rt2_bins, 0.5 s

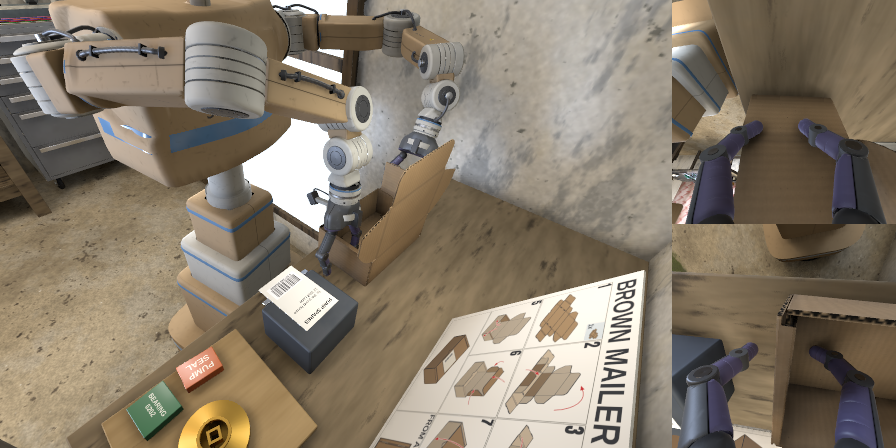R 426 -98 863, 9 -14 -99, 17 98 -12, 60, tips 0 -39 146, 0 38 146. L 464 133 918, -4 -45 -89, 100 -9 0, 42, tips 0 25 146, 0 -33 147. Base. Camera 621 -510 1357, -34 67 -65, 86 50 7

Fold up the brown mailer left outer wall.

0 125 127 129 128 128 132 93 128 128 128 128 127 129 122 127 128 129 129 132 180 128 128 128 128 134 127 134 136 124
